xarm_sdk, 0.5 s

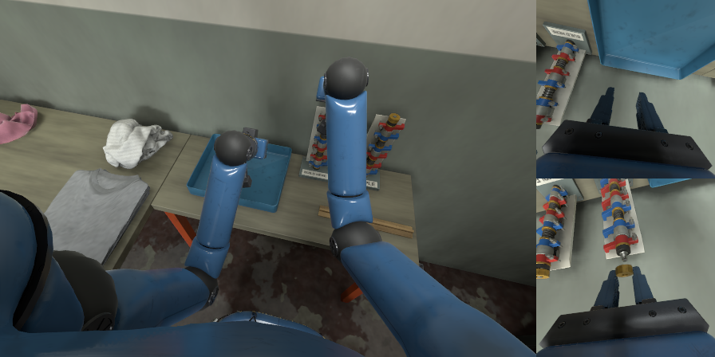R 690 -25 321, 70 -1 -71, 1 100 0, 27. L 586 169 200, 71 0 -71, 1 100 0, 40. Base. Camera 101 17 756, 56 13 -82, 23 -97 0
right.set_servo_cartesian([690.0, -24.5, 321.2, 179.9, 44.6, 179.3])
right.set_gripper_position(243)
left.set_servo_cartesian([585.7, 169.5, 200.0, 180.0, 45.1, 179.6])
left.set_gripper_position(364)
base.move(0.0, 0.0, 0.0)

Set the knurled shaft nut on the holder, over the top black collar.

right.set_servo_cartesian([694.0, -22.3, 320.0, 179.7, 44.9, 179.4])
right.set_gripper_position(155)
left.set_servo_cartesian([585.3, 169.2, 200.4, 180.0, 45.2, 179.6])
